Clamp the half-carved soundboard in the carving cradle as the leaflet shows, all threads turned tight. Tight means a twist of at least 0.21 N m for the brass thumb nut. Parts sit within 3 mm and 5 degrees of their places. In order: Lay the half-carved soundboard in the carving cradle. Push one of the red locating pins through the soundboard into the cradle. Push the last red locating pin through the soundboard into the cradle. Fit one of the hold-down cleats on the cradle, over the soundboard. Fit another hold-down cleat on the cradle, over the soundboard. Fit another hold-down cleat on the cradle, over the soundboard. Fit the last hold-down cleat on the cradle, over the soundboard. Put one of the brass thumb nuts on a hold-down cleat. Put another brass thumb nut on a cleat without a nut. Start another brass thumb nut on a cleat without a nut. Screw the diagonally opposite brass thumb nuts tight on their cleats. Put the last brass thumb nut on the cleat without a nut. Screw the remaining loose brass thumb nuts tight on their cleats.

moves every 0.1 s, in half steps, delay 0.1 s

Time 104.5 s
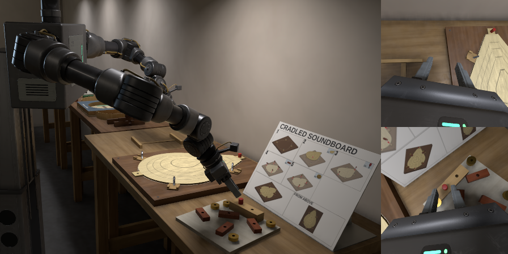C515 R541630534561579505508500400032e467545483 L491613700559580512520500402056e418531742

hold
R498500499
hold
hold
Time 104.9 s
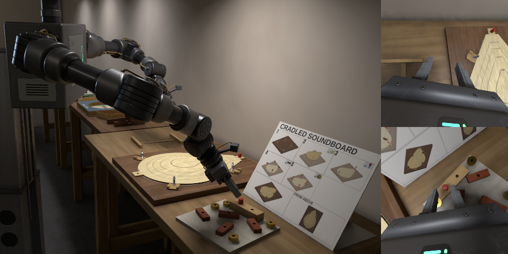C515 R541630534561579505508500400032e467545483 L491613700559580512520500402056e418531742

hold
R511516500
R522530500
R523536501
R521528502
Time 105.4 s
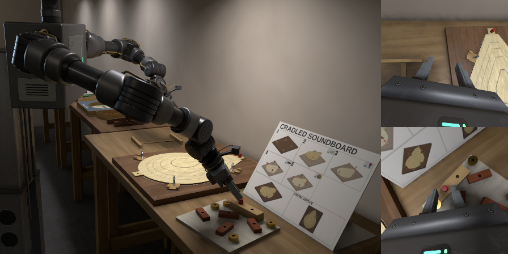C515 R543633534561579505508500400032e468547485 L491613700559580512520500402056e418531742

R512518503
hold
hold
hold
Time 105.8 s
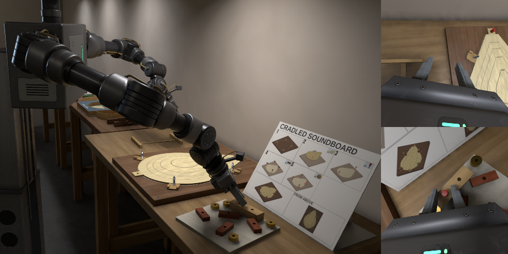C515 R546637535561579505508500400032e468549488 L492613700559580512520500402056e418531742

R501500498500500500468
hold
R500500500
hold
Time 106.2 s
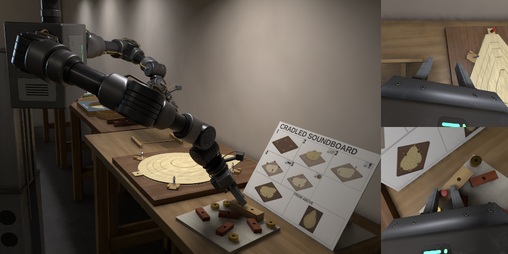C515 R546637534561579505508500400016e468549488 L491613700559580512520500402056e418531742

hold
hold
R500488500
R500470500
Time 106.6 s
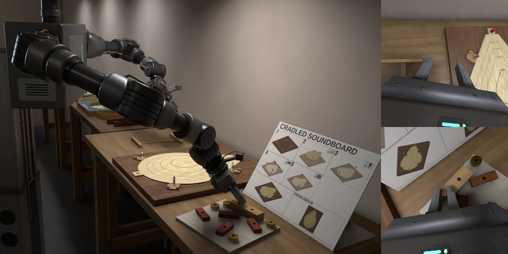C515 R546637534561579505508500400015e468549488 L491613700559580512520500402056e418531742

R497446501500498500500
R489428506e504450480
R466426519500492500500
R437440537499484502500
